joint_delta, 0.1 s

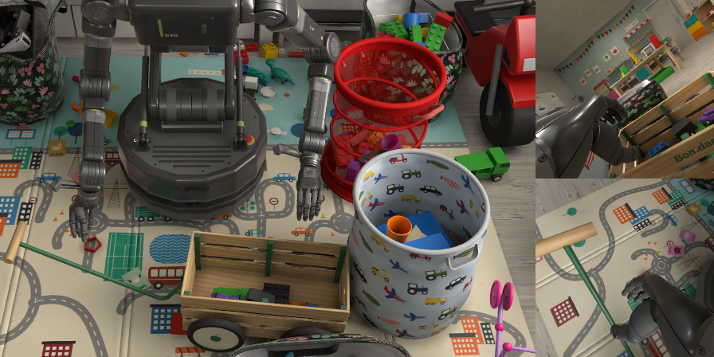R joints 20 11 -4 89 -5 -74 164, 477 -325 260, 66 4 -75, -65 -47 -59, 57, tips 15 11 125, 21 83 125, 4 83 126, -13 84 122, -28 85 110. L joints -1 35 -8 95 42 15 -12, 478 331 359, 61 -8 -79, -78 10 -62, 57, tips 15 -11 124, 21 -83 125, 4 -83 125, -13 -83 122, -28 -85 109. Torso joints 21. Camera 1753 85 1969, -66 7 -75, 5 100 5

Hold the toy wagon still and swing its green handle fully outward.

done
